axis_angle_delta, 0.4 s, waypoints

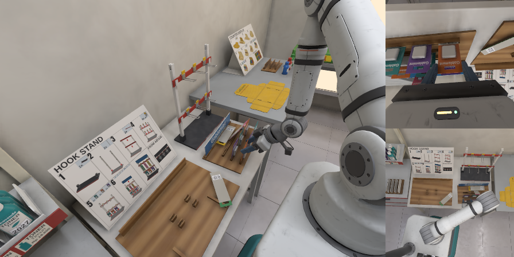R 396 -223 823, 65 13 -75, -20 98 0, 59. Base. Camera 155 319 1415, 56 -53 -64, -73 -68 -8

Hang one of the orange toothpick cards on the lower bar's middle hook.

position: 1.7 -0.4 8.8; rotation: -0.05 0.02 -1.00 0.8; gripper: 5.7
base: 0.0 0.0 0.0
